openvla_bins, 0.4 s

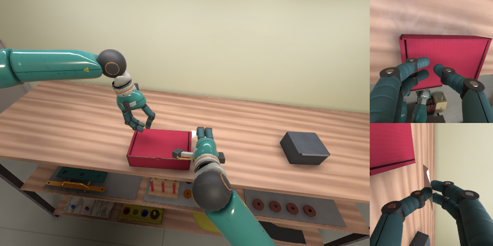R 54 42 552, 2 -36 93, 6 -93 -36, 0, tips 0 -7 144, 12 6 146, -12 5 146. L -144 9 626, 21 71 67, 98 -11 -18, 6, tips 0 12 145, 12 -11 146, -12 -11 147. Base. Camera 578, 6 -71 -70

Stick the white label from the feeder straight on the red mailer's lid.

54 133 139 127 128 128 0 128 128 128 128 128 128 128 128 128 128 128 128 128 128 128 12 128 128 128 128 128 128 128 128 128 128 128 128
